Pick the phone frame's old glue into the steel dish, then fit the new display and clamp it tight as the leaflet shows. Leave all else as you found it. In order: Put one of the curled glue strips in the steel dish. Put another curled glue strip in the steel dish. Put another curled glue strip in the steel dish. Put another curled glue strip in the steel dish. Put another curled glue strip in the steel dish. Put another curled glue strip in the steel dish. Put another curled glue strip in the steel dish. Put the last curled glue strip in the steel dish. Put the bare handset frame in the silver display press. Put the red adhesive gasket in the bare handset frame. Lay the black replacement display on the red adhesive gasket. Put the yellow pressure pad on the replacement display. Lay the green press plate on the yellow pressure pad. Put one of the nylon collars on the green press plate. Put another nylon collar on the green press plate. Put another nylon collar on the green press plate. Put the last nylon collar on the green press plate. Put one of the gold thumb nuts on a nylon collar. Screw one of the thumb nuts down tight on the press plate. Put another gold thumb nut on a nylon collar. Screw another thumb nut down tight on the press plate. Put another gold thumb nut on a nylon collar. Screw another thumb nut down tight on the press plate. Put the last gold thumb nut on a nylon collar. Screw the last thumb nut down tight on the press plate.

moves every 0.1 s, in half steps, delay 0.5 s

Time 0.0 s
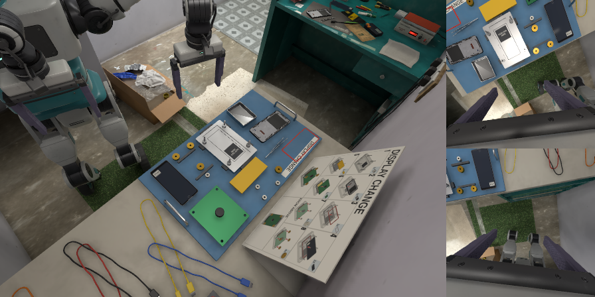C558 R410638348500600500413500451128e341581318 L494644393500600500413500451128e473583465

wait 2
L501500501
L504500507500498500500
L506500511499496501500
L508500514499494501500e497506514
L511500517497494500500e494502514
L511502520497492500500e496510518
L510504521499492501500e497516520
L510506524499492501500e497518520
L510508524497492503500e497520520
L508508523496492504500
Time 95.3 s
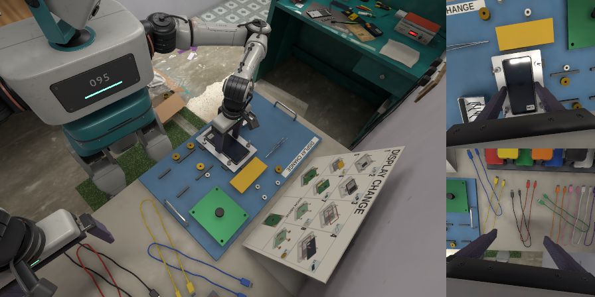C558 R441639262500600500425500434128e369593263 L520678363500600500433500426078e539619435

L500490500
hold
hold
L500500500500500500468
hold
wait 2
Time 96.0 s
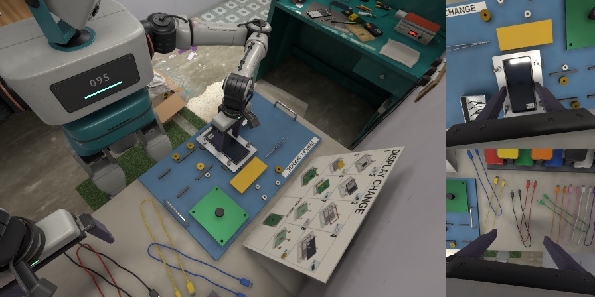C558 R441639262500600500425500434128e369593263 L520677363500600500433500426078e539618435

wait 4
L500504500
L500510500
L500514500
L500516500
L500520500
L500526500
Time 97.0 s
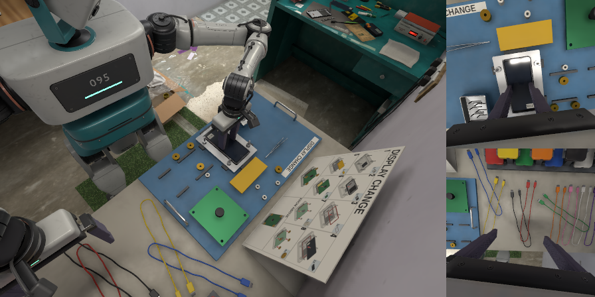C558 R441639262500600500425500434128e369593263 L520677363500600500433500426046e539618435

L500530500
L500532500
hold
hold
hold
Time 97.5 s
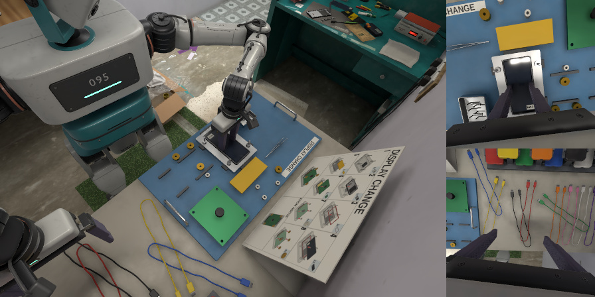C558 R441638262500600500425500434128e369593263 L520678363500600500433500426046e539619435

L500526500
L500516500
L500502500
L500484500500502500520
L503466492499512499500
L506458477499526499500
L512460458500548500500
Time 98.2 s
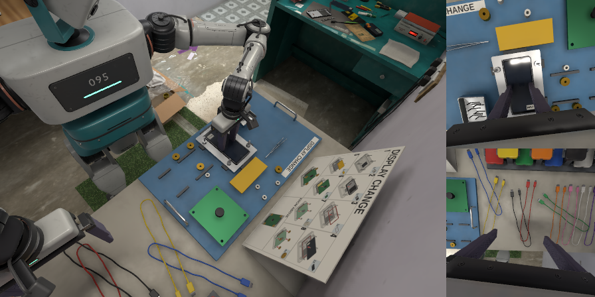C558 R441639262500600500425500434128e369593263 L520678363500600500433500426046e539619435

L518462438500572500500e509484435
L521470427500586500500e508486431
L522482422500592500500e502494422
L524502421500596500500e498502424
L525520420499596499500e495506432
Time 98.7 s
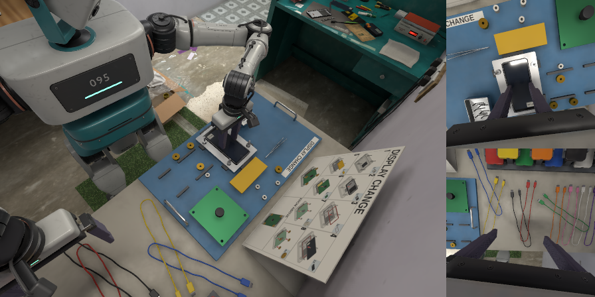C558 R441638262500600500425500434128e369593263 L521672361500600500426500433054e540618432

L524542424497590497500e492514438
L519554431497582497500e491518448
L513548451499560499500
L510534470499536499500
L506518486499516499500
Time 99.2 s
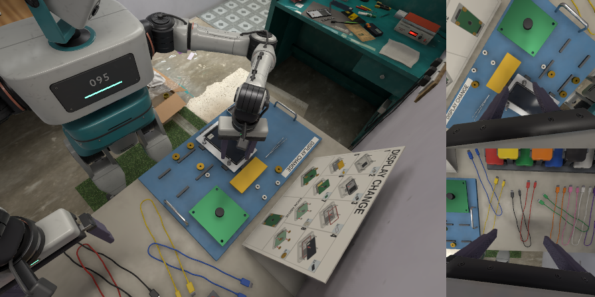C558 R441638262500600500425500434128e369593263 L527666341499600500400499506066e541615413

hold
hold
hold
L497502503
L496502504
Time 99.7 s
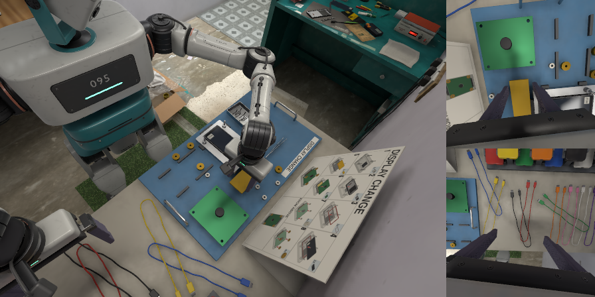C558 R441638261500600500425500434128e369593263 L531677326500600501424499565066e539619399

L497508503499502499500
L500514500
L500514500500500500500
L500510500
hold
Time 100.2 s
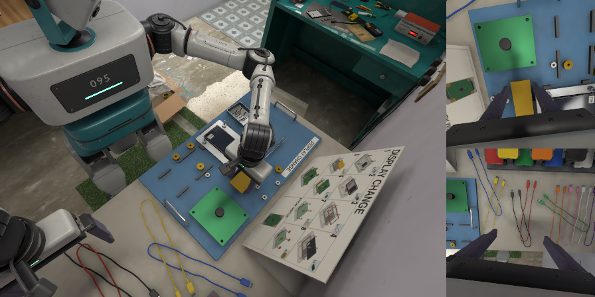C558 R441638262500600500425500434128e369593263 L531678325500600500425500566066e539619399

hold
L500500500500500500488
hold
hold
hold
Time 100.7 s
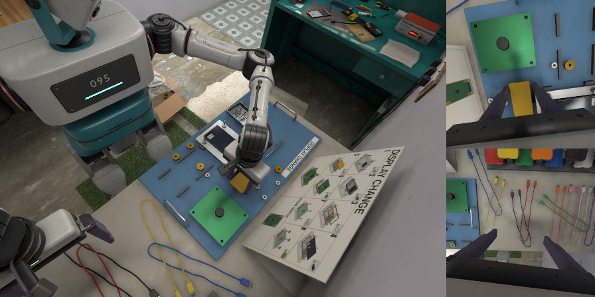C558 R441638262500600500425500434128e369593263 L531680326500600500426501567066e539621400

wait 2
L500484500
L500466503500498500500
L500440511500482500500
L500426525500460500500
L499436545499430501500
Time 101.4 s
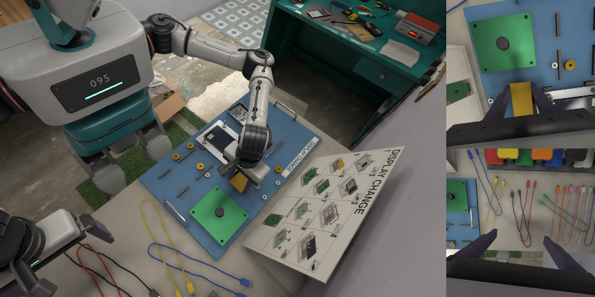C558 R441638262500600500425500434128e369593263 L531681326500600500426501567056e539621400

L498458561500406503500e509480550
L496478568501394501500e508488559
L495494569501390501500e505500562
L496502568501390501500e503498567
L498504564501396501500e499498565
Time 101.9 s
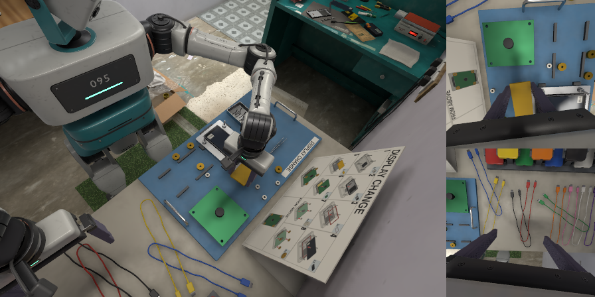C558 R441639261500600500425500434128e369593263 L531669328501600499416501555056e539616402

L497512551501420501500
L498524533501446501500
L498544516501472501500
L499556504
L500548500
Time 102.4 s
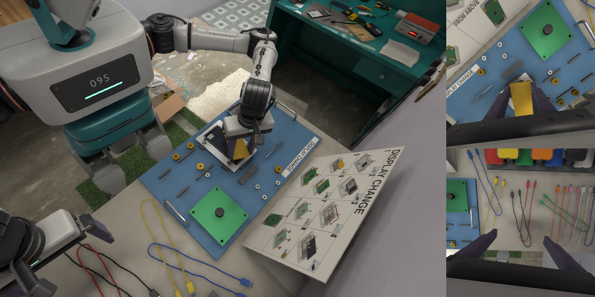C558 R441639262500600500425500434128e369593263 L530663346501600499408500461056e541614419

L500530500
L500514500
hold
hold
hold
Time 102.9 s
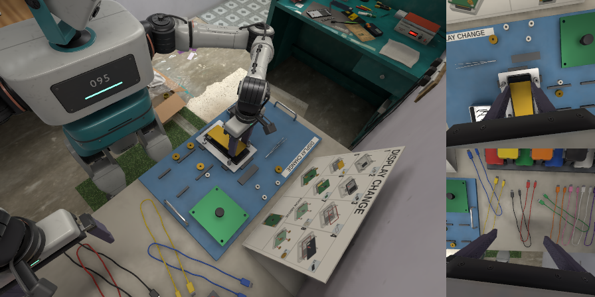C558 R441638262500600500425500434128e369593263 L529672354500600500434500425056e541617427

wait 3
L503500500
L504502501500498500500
L503506503
L501508501
L500506500
L500504500
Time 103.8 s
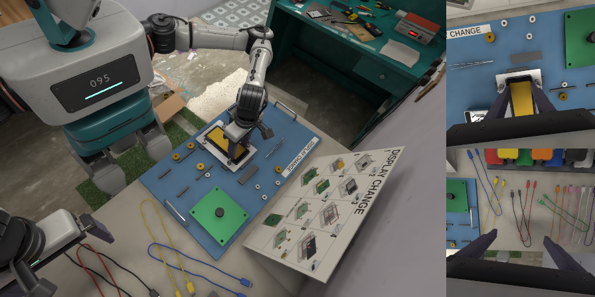C558 R441638262500600500425500434128e369593263 L529676354500600500433500425056e541619428

hold
hold
L500502500500500500505
hold
hold
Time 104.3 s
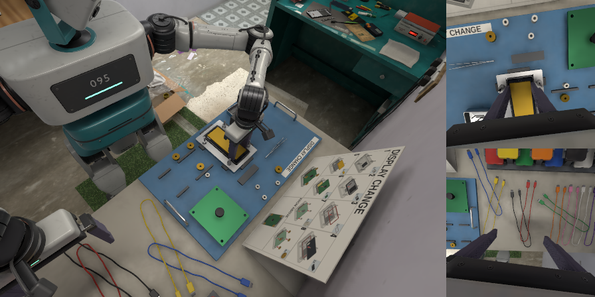C558 R441638262500600500425500434128e369593263 L530678355500600500434500425056e540619428

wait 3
L500484500
L499466499500500500483
L499444496
L497434491
L492450472
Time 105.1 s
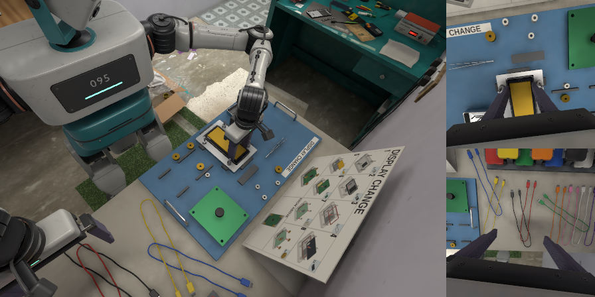C558 R441639262500600500425500434128e369593263 L530678355500600500434500425061e540619428

L486474446
L481494423e501494421
L476506406e495496409
L473516398e488498402
L474522396
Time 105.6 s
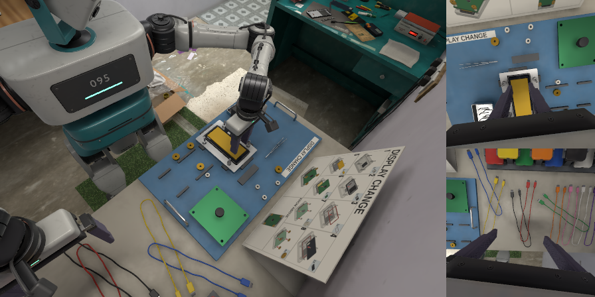C558 R441638262500600500425500434128e369593263 L530665353500600500434500425044e541616426

L474524396497502500500
L474522396
L476522404
L478522412
L485516436
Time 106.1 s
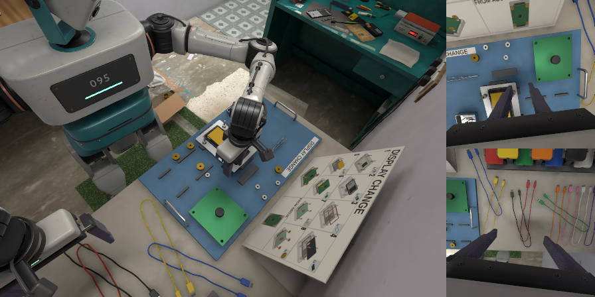C558 R441639262500600500425500434128e369593263 L523666329500600501434501425044e540614403

L491510462
L496506482
hold
hold
L501500501500500500500
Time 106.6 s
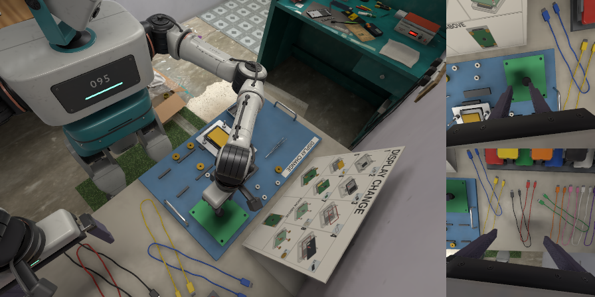C558 R441639261500600500425500434128e369593263 L517672304500600500433500425044e530616378

hold
hold
L500508500
L499518499
L500520500
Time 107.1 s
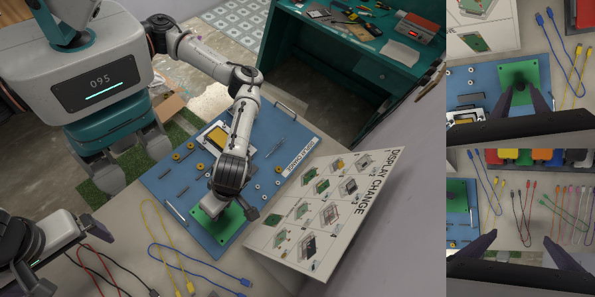C558 R441638262500600500425500434128e369593263 L516673300500600500433500425044e527616374

L500516500
L500512500
L500508500
L500504500
hold
L500500500500502500476
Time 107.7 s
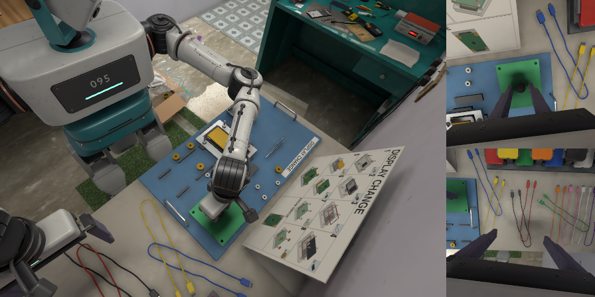C558 R441639262500600500425500434128e369593263 L516676300500600500433500425044e527618374

hold
hold
hold
hold
hold
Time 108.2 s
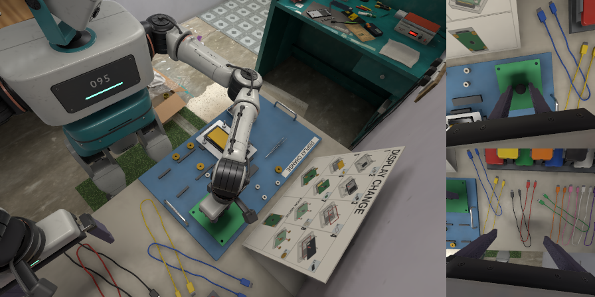C558 R441638262500600500425500434128e369593263 L516678300500600500433500426044e527619374

L500492511
L503482525500500500490
L505468548e526484541
L505458568e533480557
L506450584e535480567
L506450589
